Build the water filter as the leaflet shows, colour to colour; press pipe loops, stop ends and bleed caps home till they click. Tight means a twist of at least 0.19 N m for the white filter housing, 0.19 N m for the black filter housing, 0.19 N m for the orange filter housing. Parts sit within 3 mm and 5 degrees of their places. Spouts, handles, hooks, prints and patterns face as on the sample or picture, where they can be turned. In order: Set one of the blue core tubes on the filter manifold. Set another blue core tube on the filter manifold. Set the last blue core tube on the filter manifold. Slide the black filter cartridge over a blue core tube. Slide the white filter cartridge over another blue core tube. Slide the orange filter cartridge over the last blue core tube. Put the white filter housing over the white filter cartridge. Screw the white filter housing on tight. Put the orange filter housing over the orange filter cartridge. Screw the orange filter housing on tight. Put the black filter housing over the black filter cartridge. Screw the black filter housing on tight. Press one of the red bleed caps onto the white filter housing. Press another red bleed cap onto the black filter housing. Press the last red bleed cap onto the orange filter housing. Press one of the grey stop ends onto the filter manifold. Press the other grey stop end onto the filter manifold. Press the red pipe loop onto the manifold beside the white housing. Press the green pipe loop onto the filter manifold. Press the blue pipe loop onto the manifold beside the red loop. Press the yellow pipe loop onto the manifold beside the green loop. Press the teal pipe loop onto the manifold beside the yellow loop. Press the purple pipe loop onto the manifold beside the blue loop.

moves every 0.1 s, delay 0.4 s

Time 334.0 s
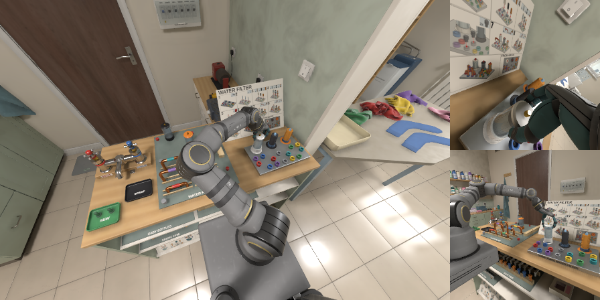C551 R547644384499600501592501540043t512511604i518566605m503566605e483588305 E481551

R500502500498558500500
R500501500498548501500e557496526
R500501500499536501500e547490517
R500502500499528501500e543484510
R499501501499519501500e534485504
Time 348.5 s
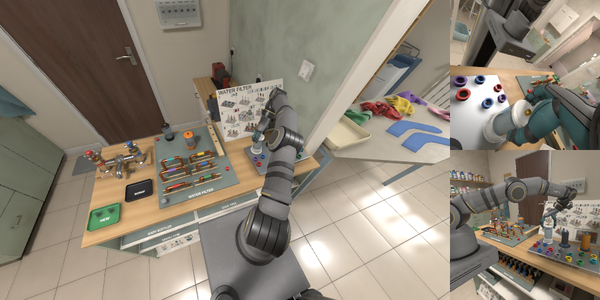C551 R547645384500600500431500427049t513509604i518571606m504570605e551593328 E481551

R500500499500548500500t501511499i499493499m500495499
R500499499500557501500t503518497i499487498m500493498
R500499499500562501500t503520496i499487498m500493498
R500499499500565501500t504521496i499486498m500492499
R499499499500565500500m500492499
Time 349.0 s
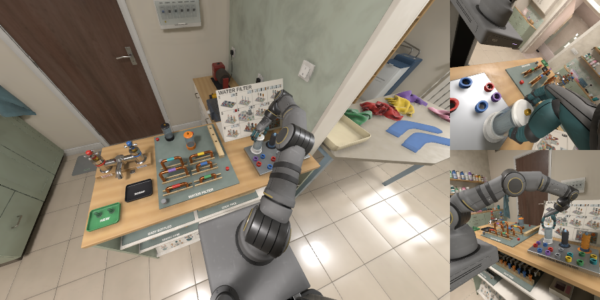C551 R547646384501600500411500455045t512512605i518570606m504569606e555587324 E481551

R499499499500565500500t503521496
R499499499500565500500
R499500499500565500500
R499500499500563499500
R499500499500553499500
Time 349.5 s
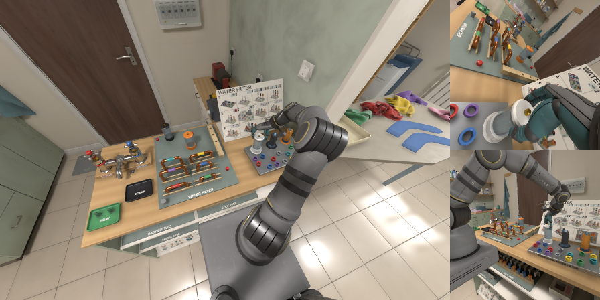C551 R547646384500600499413500549042t512512604i518567605m503567605e557566307 E481551

R499500500501543500500
R499500500501536500500
R498500500500534500500
R498500500500534500500e457502505
R498500501500534500500
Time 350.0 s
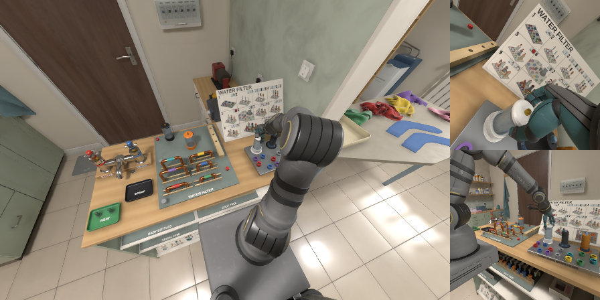C551 R547646383500600499495501600042t512513604i517568605m503567605e539554295 E481551

R499500501500535499500e458509507
R499500501499541499500
R499500501499551499500
R499499502499559498500
R499499502500563498500
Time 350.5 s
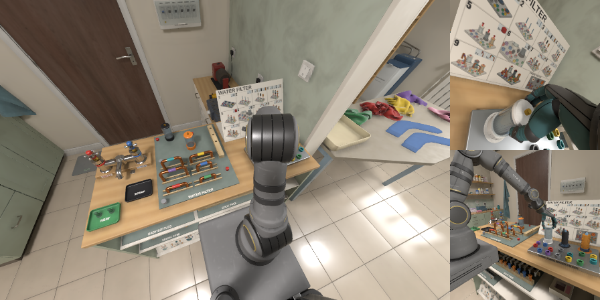C551 R547646383498600500548501588042t511513604i517568605m503567605e521555296 E481551

R500499502500565498500
R500499502500565499500
R500499502499565500500
R501500502499564500500
R501500502499561500500
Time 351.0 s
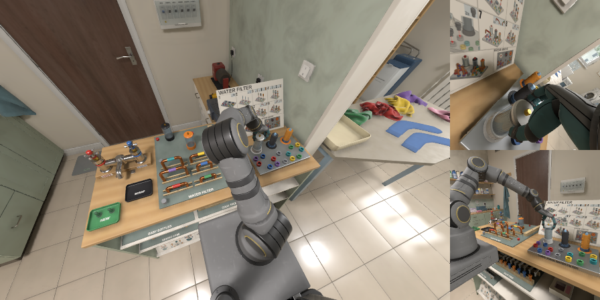C551 R547646384499600501599501517042t512513605i517568605m503567605e501569307 E481551

R501500501499556500500t505521495
R501499501499548500500
R501499500499539500500
R501499500500527500500
R501499500500515500500
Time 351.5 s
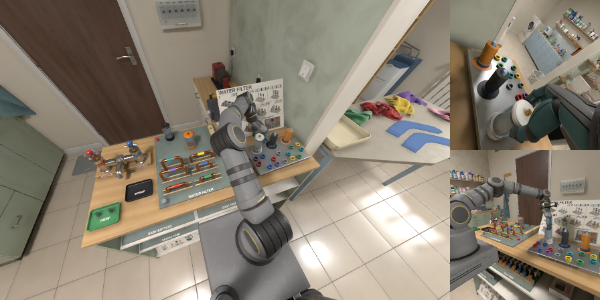C551 R547646384500600501574500433042t511513604i517568605m503567605e506585323 E481551

hold
hold
hold
R501500500500500500500
hold
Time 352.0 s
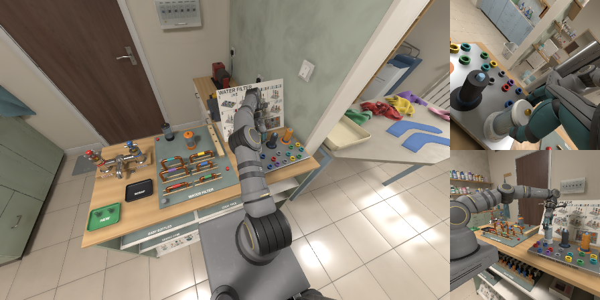C551 R547646384500600500534500406042t512513604i517568605m503567606e520595331 E481551

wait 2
R501499500500499500500t503513498i500491499m500495499
R501499501500498500500t500502500i500499500m500499500
R501499501499497500500t500499500i500501500m500501500
R501499501499495500500t500499500i500502500m500502500
R500499500500487500500t500498500i500502500m500502500
R500499500500476500500t500498500i500502500m500502500
R499499500500462500500t501492500i500507500m501507500
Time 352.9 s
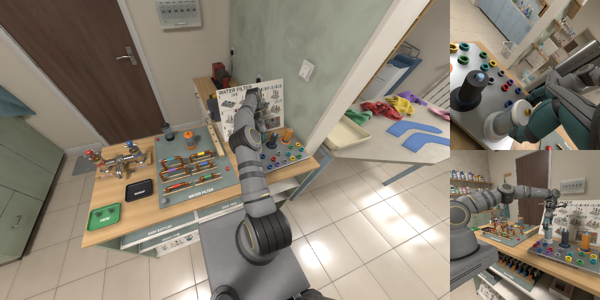C551 R547646384500600501534501406043t512512604i517568605m503567605e520595331 E481551

R499500500500451499500m501508500
R499500500500442499500i500504500m501505500
R499499499500438499500
R499499499500436500500i500499500m500499500
R499499499500435500500
